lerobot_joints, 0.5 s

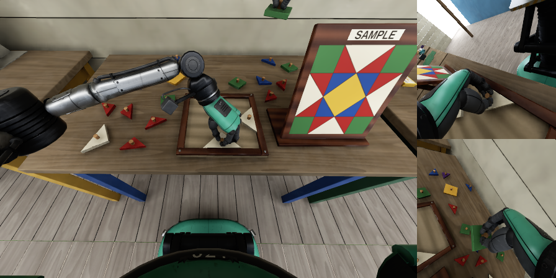R joints 115 39 -72 71 89 -81 3, 650 -182 303, 0 -1 -100, 87 50 -1, 4, tips 15 36 124, 24 54 125, 6 58 125, -10 42 57, -22 41 53. L joints 86 29 -79 101 105 -73 -56, 407 -40 42, 3 0 -100, 54 84 2, 4, tips 15 -37 124, 24 -55 125, 6 -57 125, -10 -42 57, -22 -41 53. Torso joints 174. Base. Head 0 44. Camera 172 0 403, 55 0 -84, 0 -100 0
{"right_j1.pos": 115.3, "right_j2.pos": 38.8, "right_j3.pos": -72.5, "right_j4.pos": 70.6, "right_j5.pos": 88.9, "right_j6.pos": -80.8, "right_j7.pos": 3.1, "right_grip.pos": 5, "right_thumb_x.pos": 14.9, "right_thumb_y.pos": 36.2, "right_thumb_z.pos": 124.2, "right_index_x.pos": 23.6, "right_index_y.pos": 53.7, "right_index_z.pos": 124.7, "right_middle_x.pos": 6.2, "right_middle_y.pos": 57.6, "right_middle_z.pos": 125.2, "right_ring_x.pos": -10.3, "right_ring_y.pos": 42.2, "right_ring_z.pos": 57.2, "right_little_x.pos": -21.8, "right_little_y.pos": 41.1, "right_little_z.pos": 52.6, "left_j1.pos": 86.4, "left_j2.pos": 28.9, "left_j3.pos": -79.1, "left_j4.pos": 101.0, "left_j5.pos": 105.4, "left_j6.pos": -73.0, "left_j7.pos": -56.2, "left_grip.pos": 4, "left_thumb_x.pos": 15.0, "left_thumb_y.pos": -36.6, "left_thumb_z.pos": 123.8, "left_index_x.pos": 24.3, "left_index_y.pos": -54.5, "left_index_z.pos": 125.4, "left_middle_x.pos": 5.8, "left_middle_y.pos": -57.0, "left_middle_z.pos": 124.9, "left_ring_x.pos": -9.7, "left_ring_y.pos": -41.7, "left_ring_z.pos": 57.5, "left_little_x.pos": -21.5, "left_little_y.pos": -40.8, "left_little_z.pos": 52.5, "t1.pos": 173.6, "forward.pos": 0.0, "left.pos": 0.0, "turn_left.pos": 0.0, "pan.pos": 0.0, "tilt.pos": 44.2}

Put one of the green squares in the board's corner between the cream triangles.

{"right_j1.pos": 114.9, "right_j2.pos": 39.6, "right_j3.pos": -72.3, "right_j4.pos": 72.7, "right_j5.pos": 89.0, "right_j6.pos": -80.7, "right_j7.pos": 3.9, "right_grip.pos": 0, "right_thumb_x.pos": 14.2, "right_thumb_y.pos": 43.1, "right_thumb_z.pos": 122.2, "right_index_x.pos": 23.2, "right_index_y.pos": 52.3, "right_index_z.pos": 124.1, "right_middle_x.pos": 6.1, "right_middle_y.pos": 53.0, "right_middle_z.pos": 123.3, "right_ring_x.pos": -10.6, "right_ring_y.pos": 41.6, "right_ring_z.pos": 57.5, "right_little_x.pos": -21.2, "right_little_y.pos": 40.3, "right_little_z.pos": 53.3, "left_j1.pos": 86.3, "left_j2.pos": 29.0, "left_j3.pos": -79.2, "left_j4.pos": 101.2, "left_j5.pos": 105.2, "left_j6.pos": -72.8, "left_j7.pos": -56.1, "left_grip.pos": 8, "left_thumb_x.pos": 14.9, "left_thumb_y.pos": -35.4, "left_thumb_z.pos": 124.0, "left_index_x.pos": 24.4, "left_index_y.pos": -57.0, "left_index_z.pos": 125.5, "left_middle_x.pos": 5.8, "left_middle_y.pos": -59.1, "left_middle_z.pos": 125.3, "left_ring_x.pos": -9.7, "left_ring_y.pos": -41.9, "left_ring_z.pos": 57.2, "left_little_x.pos": -21.2, "left_little_y.pos": -40.8, "left_little_z.pos": 52.5, "t1.pos": 173.6, "forward.pos": -0.2, "left.pos": 0.3, "turn_left.pos": 0.0, "pan.pos": 0.0, "tilt.pos": 44.2}
